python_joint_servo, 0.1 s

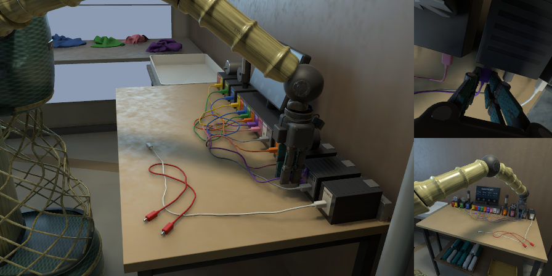R joints 114 25 -11 55 -1 -59 -32, 880 -642 51, -4 0 -100, 9 -100 0, 19. Torso joints 660. Base. Camera 564 -1401 523, 13 89 -43, 99 -13 2
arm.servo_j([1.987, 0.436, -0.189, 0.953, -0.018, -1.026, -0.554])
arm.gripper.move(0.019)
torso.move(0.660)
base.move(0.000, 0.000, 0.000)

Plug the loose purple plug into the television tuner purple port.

arm.servo_j([1.972, 0.432, -0.187, 0.924, -0.017, -1.054, -0.550])
arm.gripper.move(0.000)
